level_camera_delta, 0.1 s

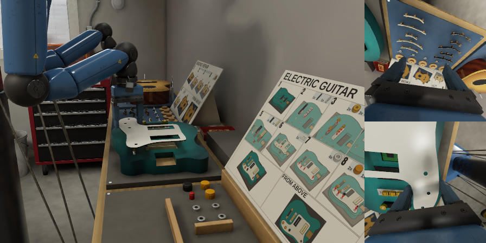R -176 286 955, 0 100 -1, -90 0 -44, 69. L -248 204 1315, 35 93 12, -33 0 94, 94. Base. Camera 1260, 0 28 96, 100 -1 0

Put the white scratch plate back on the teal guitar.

R490500528501500500485 L500500500 B500500500
